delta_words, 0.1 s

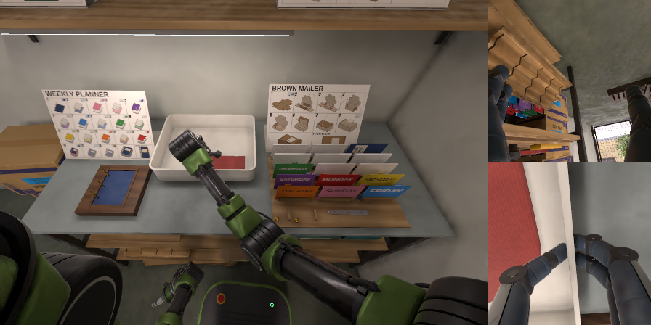R -163 646 447, 0 100 -1, -1 -1 -100, 0, tips 0 -7 144, 12 7 146, -12 7 146. L -349 1062 88, -48 87 14, -52 -16 -84, 126, tips 0 75 145, 12 -74 147, -12 -74 147. Base. Head 6 53. Camera 1522, 0 80 61, 100 0 0

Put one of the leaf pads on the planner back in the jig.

R right 1 up 1 away 19 tipaway 0t500520489i500484492m500484492 L right 0 B500500500 E500500
